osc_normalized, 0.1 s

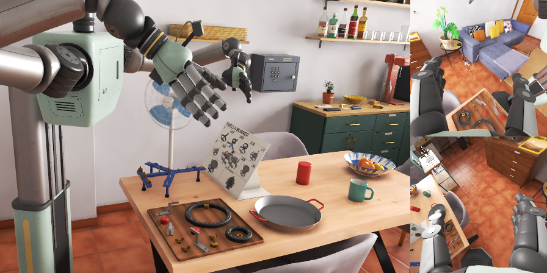R 497 -412 641, 79 9 -60, -4 -98 -19, 126, tips 0 -75 145, 23 74 147, 0 74 147, -23 74 147. L 507 122 557, -15 -92 -36, -99 17 -2, 126, tips 0 76 145, 23 -74 147, 0 -74 147, -23 -74 147. Base. Camera 538 -1171 789, -7 95 -29, 99 10 6

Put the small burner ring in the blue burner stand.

[0.000, 0.000, 0.000, 0.000, 0.000, 0.000, -1.00, 0.000, 0.000, 0.000, 0.000, 0.000, 0.000, 0.000, 0.000, 0.000, 0.000, 0.000, 0.000, 0.002, -0.002, -0.006, 0.005, -0.012, -0.007, -1.00, 0.000, 0.000, 0.000, 0.000, 0.000, 0.000, 0.000, 0.000, 0.000, 0.000, 0.000, 0.000, 0.000, 0.000, 0.000]
